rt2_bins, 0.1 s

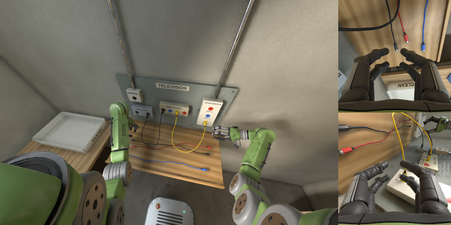R 548 -223 174, 20 85 -49, -3 50 86, 24, tips 18 -20 146, 18 20 146, -18 20 147, -18 -20 147. L 489 347 142, 6 4 -100, -96 29 -5, 24, tips 18 20 147, 18 -20 146, -18 -20 147, -18 20 146. Base. Head 9 48. Camera 112 13 825, 66 11 -75, 16 -99 0

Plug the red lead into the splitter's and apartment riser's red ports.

0 123 122 120 109 129 127 207 128 128 128 128 128 128 128 128 128 128 128 128 120 129 113 125 130 148 206 128 128 128 128 128 128 128 128 128 128 128 128 128 128 128 128 128
